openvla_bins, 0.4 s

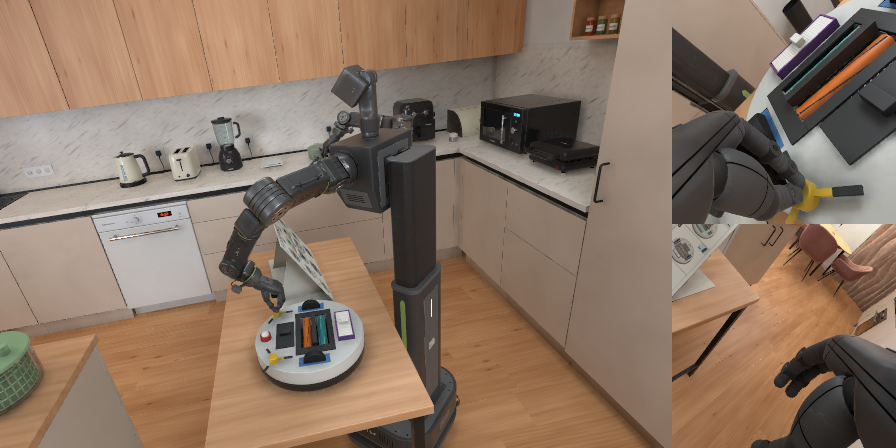R -20 -327 1931, 11 91 41, -92 24 -30, 45, tips 13 10 104, 20 68 105, 6 68 105, -8 34 56, -18 33 50. L -189 266 1222, 10 91 40, -99 14 -7, 0, tips 13 -35 104, 19 -42 105, 5 -42 105, -9 -35 51, -18 -34 46. Base. Camera 1661, -11 -91 -41

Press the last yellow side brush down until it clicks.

129 128 129 128 128 128 144 128 128 128 128 128 128 128 128 128 128 128 128 128 128 128 130 134 131 128 128 128 0 132 105 113 125 140 122 127 139 121 128 127 126 127 127 126 128 128 128
